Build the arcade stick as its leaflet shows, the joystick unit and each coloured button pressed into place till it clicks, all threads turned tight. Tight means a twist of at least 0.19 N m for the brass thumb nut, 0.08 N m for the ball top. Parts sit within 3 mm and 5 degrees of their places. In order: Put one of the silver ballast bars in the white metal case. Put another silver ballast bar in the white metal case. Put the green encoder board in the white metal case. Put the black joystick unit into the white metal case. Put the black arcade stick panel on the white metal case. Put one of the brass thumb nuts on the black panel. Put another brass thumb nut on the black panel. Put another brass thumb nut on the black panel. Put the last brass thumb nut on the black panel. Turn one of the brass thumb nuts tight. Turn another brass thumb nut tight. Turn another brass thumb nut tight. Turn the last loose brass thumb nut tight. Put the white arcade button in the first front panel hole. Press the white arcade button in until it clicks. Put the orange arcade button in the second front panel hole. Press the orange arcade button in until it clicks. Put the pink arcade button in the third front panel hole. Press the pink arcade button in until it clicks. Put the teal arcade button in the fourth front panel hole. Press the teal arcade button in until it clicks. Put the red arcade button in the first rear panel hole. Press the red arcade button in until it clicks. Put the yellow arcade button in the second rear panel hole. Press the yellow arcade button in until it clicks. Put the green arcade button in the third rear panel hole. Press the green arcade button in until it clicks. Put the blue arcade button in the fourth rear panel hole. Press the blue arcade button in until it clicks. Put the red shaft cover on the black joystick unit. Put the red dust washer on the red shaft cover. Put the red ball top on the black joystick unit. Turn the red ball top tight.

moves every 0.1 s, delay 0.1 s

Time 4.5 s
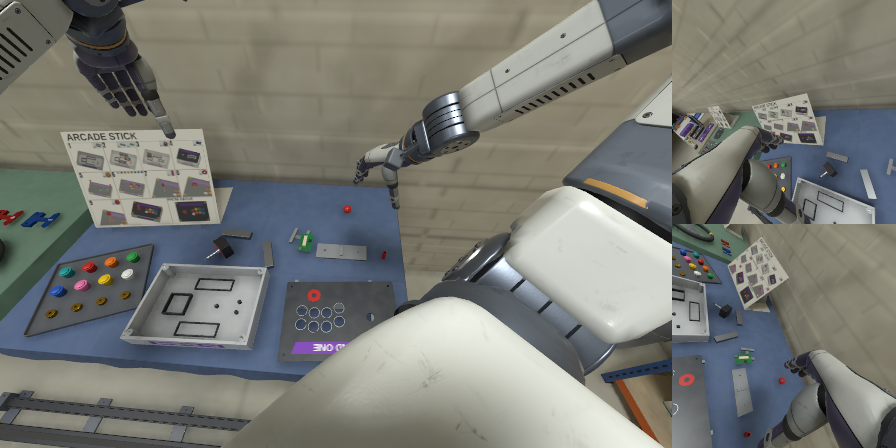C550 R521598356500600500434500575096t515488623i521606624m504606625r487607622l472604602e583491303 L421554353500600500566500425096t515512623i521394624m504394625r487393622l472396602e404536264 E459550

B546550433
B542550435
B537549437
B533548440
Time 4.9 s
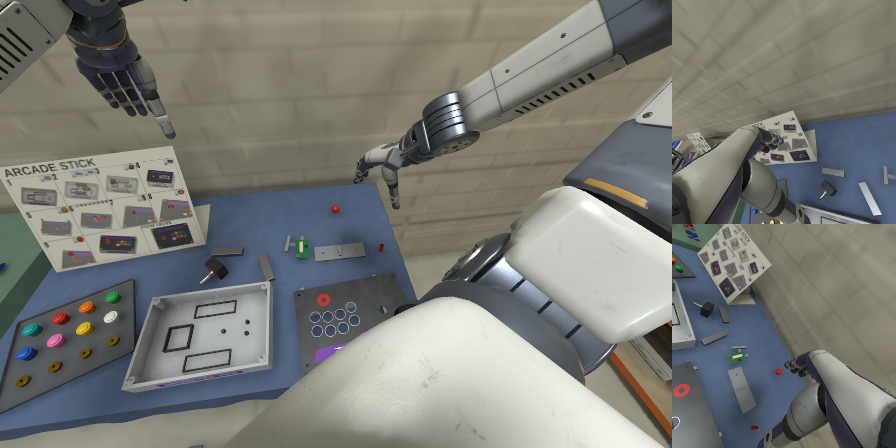C550 R521598356500600500434500575096t515488623i521606624m504606625r487607622l472604602e585491306 L421554353500600500566500425096t515512623i521394624m504394625r487393622l472396602e406536262 E459550

B528546443
B524543447
B520540451
B516537455
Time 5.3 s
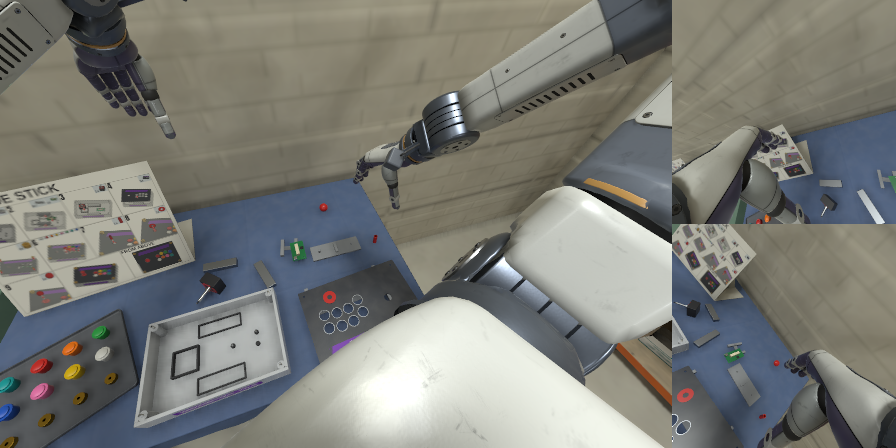C550 R521598356500600500434500575096t515488623i521606624m504606625r487607622l472604602e583491303 L421554353500600500566500425096t515512623i521394624m504394625r487393622l472396602e403536264 E459550

B513532460
B511528465
B508524470
B505519476
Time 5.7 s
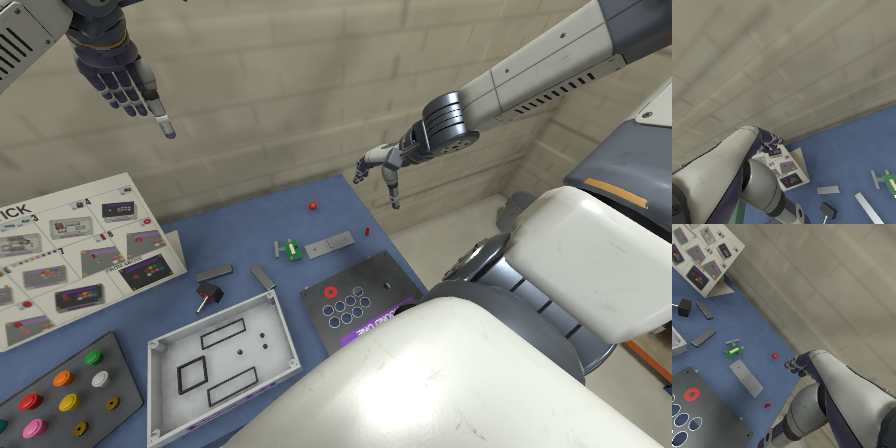C550 R521598356500600500434500575096t515488623i521606624m504606625r487607622l472604602e583491303 L421554353500600500566500425096t515512623i521394624m504394625r487393622l472396602e404536264 E459550

B504515481
B503511487
B502506492
hold
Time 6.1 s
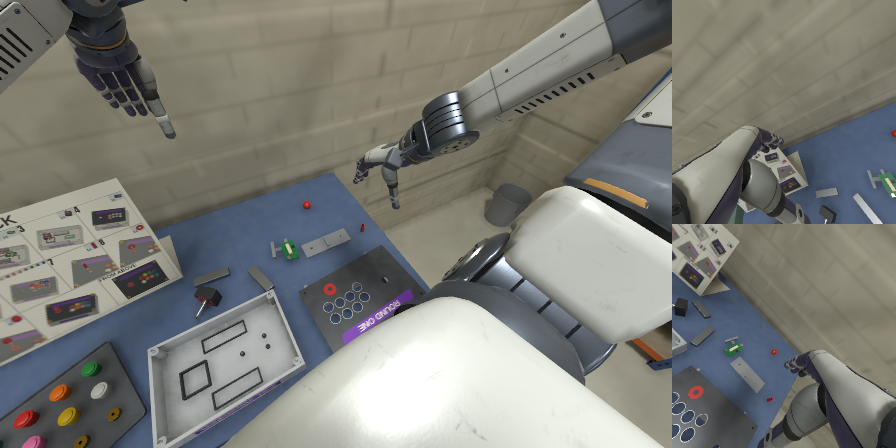C550 R521598356500600500434500575096t515488623i521606624m504606625r487607622l472604602e583491304 L421554353500600500566500425096t515512623i521394624m504394625r487393622l472396602e403536264 E459550

hold
hold
hold
hold
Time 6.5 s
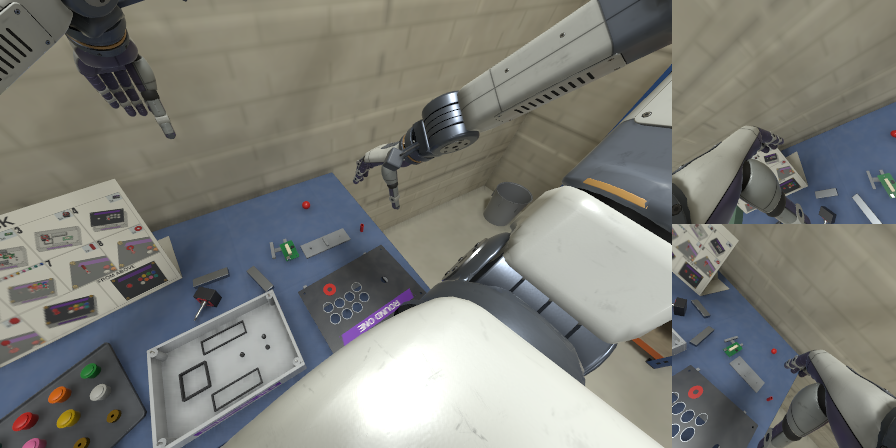C550 R520598356500600500434500575096t515488623i521606624m504606625r487607622l472604602e582491303 L421554353500600500566500425096t515512623i521394624m504394625r487393622l472396602e403536264 E459550

hold
hold
hold
hold
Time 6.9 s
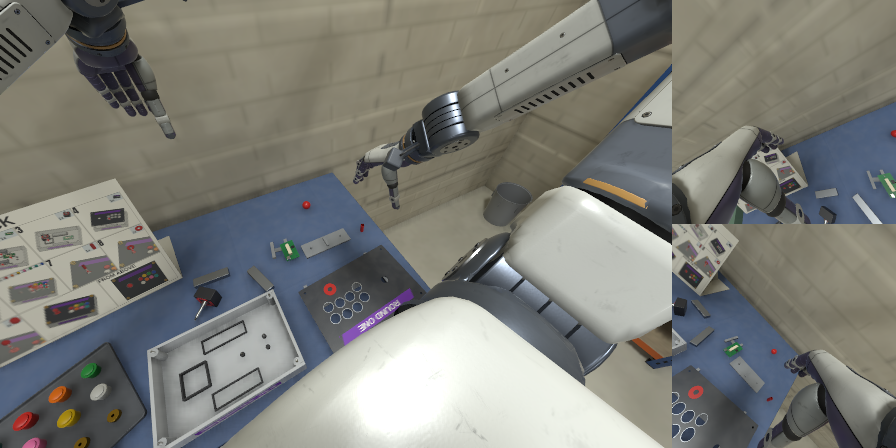C550 R521598356500600500434500575096t515488623i521606624m504606625r487607622l472604602e583491303 L421554353500600500566500425096t515512623i521394624m504394625r487393622l472396602e403536264 E459550

hold
hold
E505502
E526508
E558519
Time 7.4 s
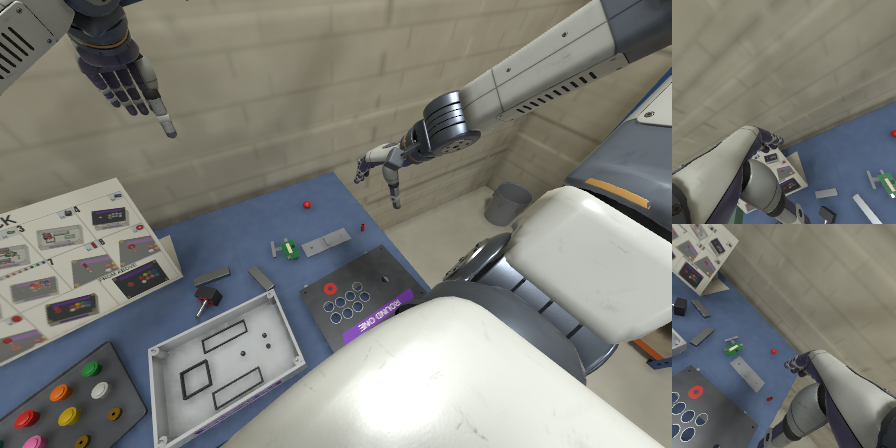C550 R524598355500600500436500577096t515488623i521606624m504606625r487607622l472604602e585491301 L424554355500600500564500423096t515512623i521394624m504394625r487393622l472396602e404536267 E460550

E590529
E610536
E613536
E596531
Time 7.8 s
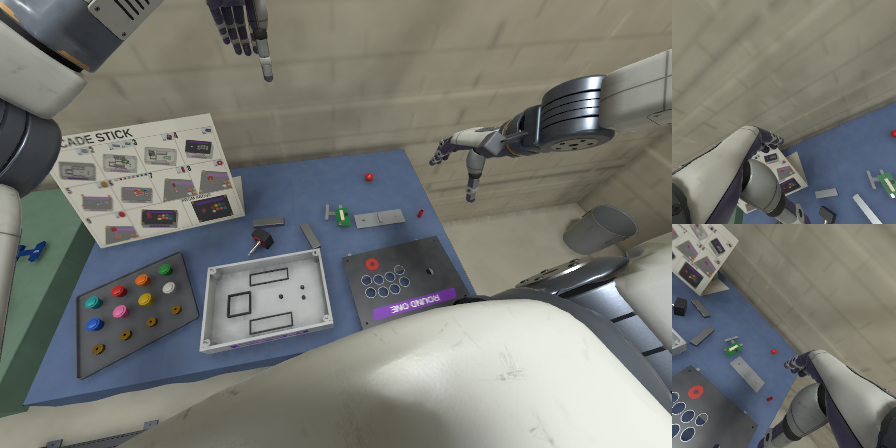C558 R573595335500600500473500596096t515488623i521606624m504606625r487607622l472604602e606489261 L481551376500600500528500404096t515512623i521394624m504394625r487393622l472396602e427533303 E484558

E564520
hold
hold
hold
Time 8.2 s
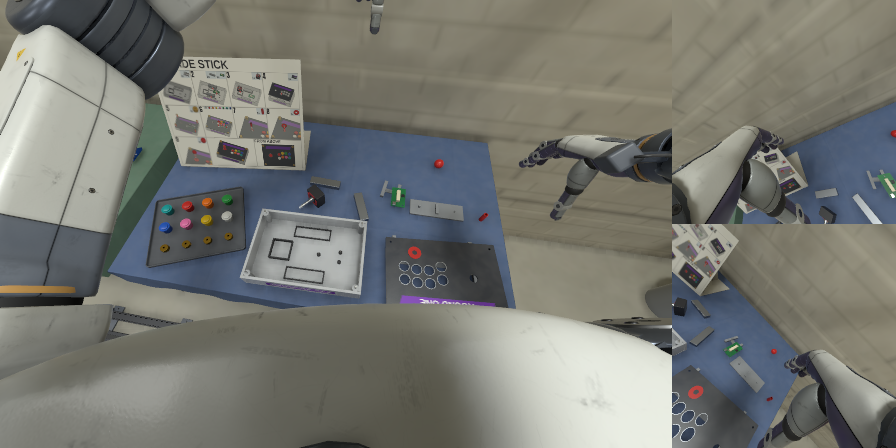C562 R593594318500600500494500600096t515488623i521606624m504606625r487607622l472604602e610487238 L512550377500600500506500400096t515512623i521394624m504394625r487393622l472396602e444532318 E497562

hold
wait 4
Ri501500500m501500500r500484501l500495502
Ri502500500r500456492l502471507
Rm502500500r502438465l506442491
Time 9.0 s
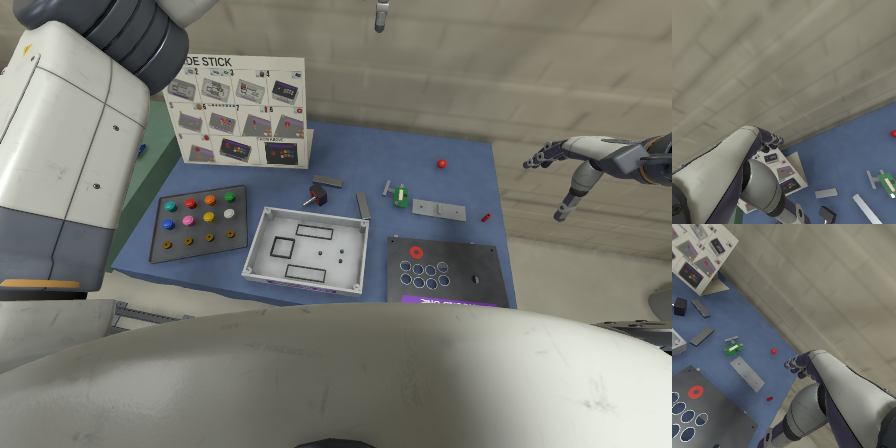C562 R594594317500600500495500600096t515488623i522605624m505606625r487587622l472595606e610487237 L513550377500600500506500400096t515512623i521394624m504394625r487393622l472396602e444532318 E497562

Ri502500500r503452448l507441463
Rr502478457l505467455
Rl501492467
Rr500500495l500501487
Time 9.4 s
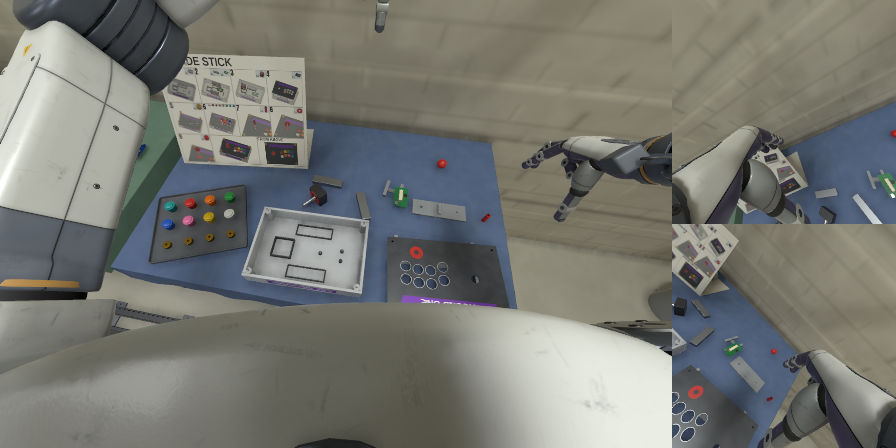C562 R594594317500600500495500600096t515488623i524605624m506606625r490539570l479539565e610487237 L513550377500600500506500400096t515512623i521394624m504394625r487393622l472396602e444532318 E497562

Rr500500498
Rr500500498l501500498e504504497
Re509509493
Rr500500498e514514489
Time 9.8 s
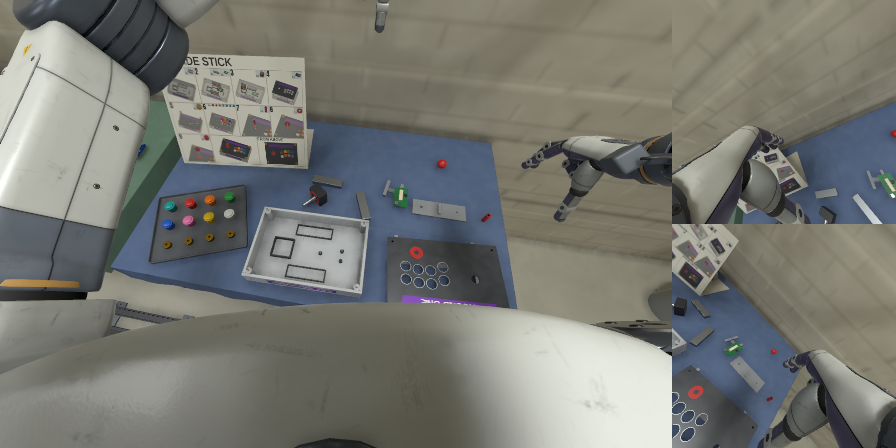C562 R594594317500600500495500600096t515488623i524605624m506606625r490539568l479539560e612489236 L513550377500600500506500400096t515512623i521394624m504394625r487393622l472396602e445532318 E497562

Re517518487
Rr500501499e519523485
Re520526484
Re521529484
